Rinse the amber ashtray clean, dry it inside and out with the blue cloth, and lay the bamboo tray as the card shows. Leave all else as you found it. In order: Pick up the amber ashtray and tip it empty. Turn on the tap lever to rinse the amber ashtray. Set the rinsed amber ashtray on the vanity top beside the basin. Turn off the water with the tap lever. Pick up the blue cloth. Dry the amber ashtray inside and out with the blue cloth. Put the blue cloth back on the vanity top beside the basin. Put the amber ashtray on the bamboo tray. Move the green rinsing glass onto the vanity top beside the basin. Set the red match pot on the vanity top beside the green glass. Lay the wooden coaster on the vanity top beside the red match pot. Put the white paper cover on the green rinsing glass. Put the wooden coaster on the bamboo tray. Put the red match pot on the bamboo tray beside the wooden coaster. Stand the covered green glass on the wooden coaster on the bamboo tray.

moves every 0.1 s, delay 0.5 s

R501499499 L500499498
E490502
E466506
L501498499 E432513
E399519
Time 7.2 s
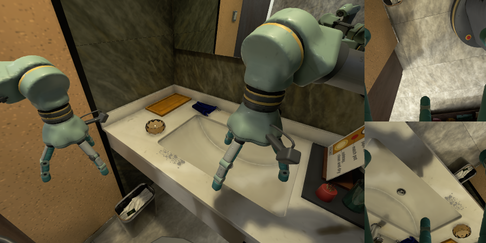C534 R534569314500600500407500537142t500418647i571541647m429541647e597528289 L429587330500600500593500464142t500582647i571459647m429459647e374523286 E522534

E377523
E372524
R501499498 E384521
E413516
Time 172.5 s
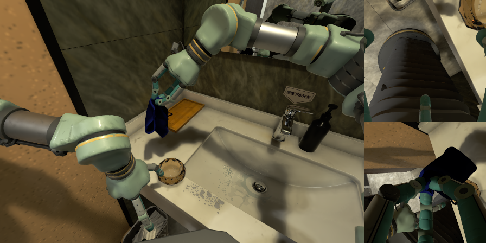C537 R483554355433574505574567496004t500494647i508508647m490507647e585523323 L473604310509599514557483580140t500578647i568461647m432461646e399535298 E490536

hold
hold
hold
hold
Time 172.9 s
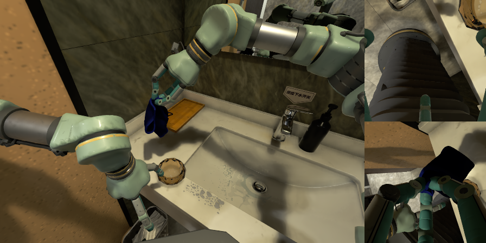C537 R483554355433574505574567496004t500494647i508508647m490507647e585523323 L473604310509599514557483580140t500578647i568461647m432461646e399535298 E490536

hold
hold
hold
hold
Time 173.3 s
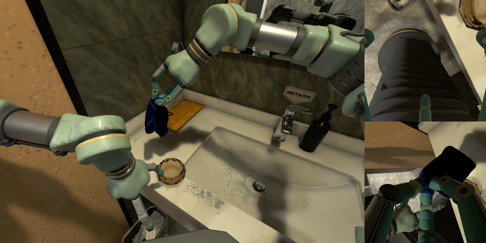C537 R483554355433574505574567496004t500494647i508508647m490507647e585523323 L473604310509599514557483580140t500578647i568461647m432461646e399535298 E490536

hold
hold
R500500498496504500500
R500501497492508500500
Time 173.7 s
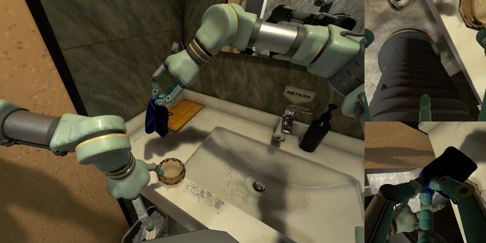C537 R483554355433574505574567496004t500494647i508508647m490507647e585523323 L473604310509599514557483580140t500578647i568461647m432461646e399535298 E490536

R499504496485516501500
R498506495478523501500
R498508494473528502500
R498509494471530502500
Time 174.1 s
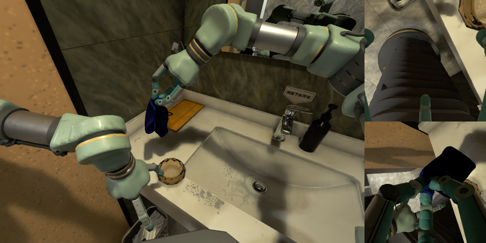C537 R483554355433574505574567495004t500494647i508508647m490507647e585523323 L473604310509599514557483580140t500578647i568461647m432461646e399535298 E490536

R498509494471531502500
R499509494471532501500e499498499
R499509494470532501500e499497499
R499509493470532501500
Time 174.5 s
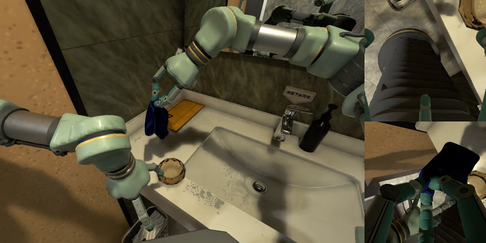C537 R482556354434575504569563465004t500494647i508508647m491508647e585523323 L473604310509599514557483580140t500578647i568461647m432461646e399535299 E490536

R498509492470532501500
R498510492470532501500
R498511492470532501500
R499511491470532501500
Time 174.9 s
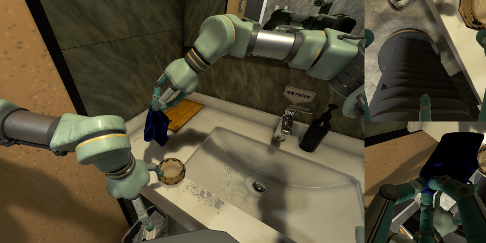C537 R482559353433575502549546426004t500494647i509508647m491509647e585522323 L473604310509599514557483580140t500578647i568461647m432461646e399535298 E490536

R499511491470532500500
R499511491470532500500
R499511491470531500500
R499510491472530500500
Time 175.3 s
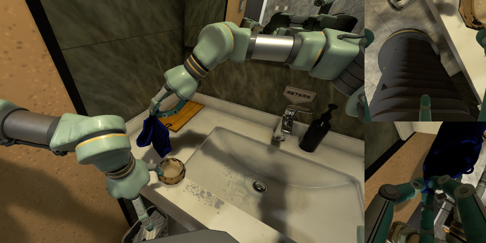C537 R481563351433575501517517403004t500494647i509507647m492509647e585522323 L473604310509599514557483580140t500578647i568461647m432461646e399535298 E490536

R499508492476525500500
R499506494482518501500
R500503496490511501500t500534473m537473460
R500501498495505500500
